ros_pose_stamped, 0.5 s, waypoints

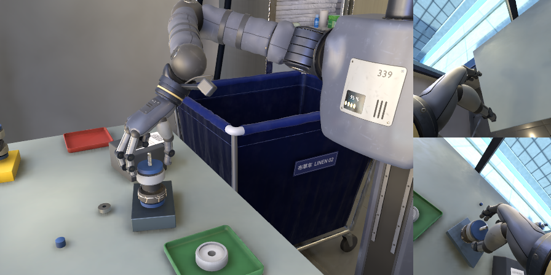R 526 -192 130, 0 -1 -100, 100 2 0, 65, tips 14 7 124, 24 86 126, 6 87 125, -10 40 66, -21 39 59. L 466 363 229, 0 0 -100, -100 0 0, 96, tips 15 12 123, 21 -106 124, 4 -106 125, -13 -107 122, -28 -104 102. Base. Camera 764 430 465, -48 -79 -39, -85 52 -1
right_pose: {position: {x: 0.5255, y: -0.1915, z: 0.1297}, orientation: {x: 0.701, y: 0.713, z: -0.001, w: 0.003}}
right_gripper: {position: 0.0647}
right_thumb: {thumb_x: 0.0145, thumb_y: 0.0069, thumb_z: 0.1243}
right_index: {index_x: 0.0236, index_y: 0.0865, index_z: 0.1255}
right_middle: {middle_x: 0.0061, middle_y: 0.0866, middle_z: 0.1252}
right_ring: {ring_x: -0.0097, ring_y: 0.0399, ring_z: 0.0660}
right_little: {little_x: -0.0215, little_y: 0.0394, little_z: 0.0594}
left_pose: {position: {x: 0.4661, y: 0.3626, z: 0.2291}, orientation: {x: 0.707, y: -0.707, z: 0.000, w: 0.000}}
left_gripper: {position: 0.0960}
left_thumb: {thumb_x: 0.0150, thumb_y: 0.0120, thumb_z: 0.1231}
left_index: {index_x: 0.0211, index_y: -0.1057, index_z: 0.1242}
left_middle: {middle_x: 0.0040, middle_y: -0.1062, middle_z: 0.1253}
left_ring: {ring_x: -0.0126, ring_y: -0.1069, ring_z: 0.1215}
left_little: {little_x: -0.0282, little_y: -0.1044, little_z: 0.1022}
base: {forward: 0.0000, left: 0.0000, turn_left: 0.000}

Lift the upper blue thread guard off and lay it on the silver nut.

right_pose: {position: {x: 0.5256, y: -0.1914, z: 0.1297}, orientation: {x: 0.701, y: 0.713, z: -0.001, w: 0.003}}
right_gripper: {position: 0.0503}
right_thumb: {thumb_x: 0.0150, thumb_y: 0.0148, thumb_z: 0.1243}
right_index: {index_x: 0.0236, index_y: 0.0785, index_z: 0.1255}
right_middle: {middle_x: 0.0061, middle_y: 0.0785, middle_z: 0.1253}
right_ring: {ring_x: -0.0097, ring_y: 0.0398, ring_z: 0.0660}
right_little: {little_x: -0.0213, little_y: 0.0395, little_z: 0.0587}
left_pose: {position: {x: 0.4662, y: 0.3625, z: 0.2290}, orientation: {x: 0.707, y: -0.707, z: 0.000, w: 0.000}}
